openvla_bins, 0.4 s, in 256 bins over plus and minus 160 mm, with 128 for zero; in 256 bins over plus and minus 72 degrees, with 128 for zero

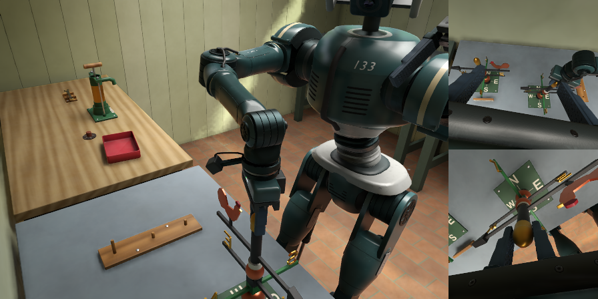R 66 146 700, 0 87 49, -15 -49 86, 28. L 269 -77 444, -70 71 4, -39 -43 82, 110. Base. Camera 761, 0 -87 -50

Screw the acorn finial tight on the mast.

127 128 128 128 166 149 59 128 128 128 128 128 128 255 128 128 128
